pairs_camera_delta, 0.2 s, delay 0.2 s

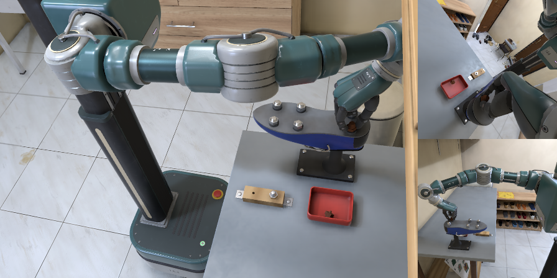R 305 -30 846, 16 60 78, -97 23 3, 4, tips 15 33 124, 15 61 125, 6 44 65, -10 41 57, -22 41 52. Base. Camera 896, -16 -60 -78

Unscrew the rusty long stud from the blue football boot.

position x=-1 y=+1 z=-1 rotation rx=-9.1 ry=-31.8 rz=-40.6 grip=-4 thumb thumb_x=+0 thumb_y=+14 thumb_z=-4 index index_x=+2 index_y=-13 index_z=-5 middle middle_x=+0 middle_y=+0 middle_z=-1 ring ring_x=+0 ring_y=+0 ring_z=-1 little little_x=+0 little_y=+0 little_z=-1 | base forward=+0 left=+0 turn_left=+0.0
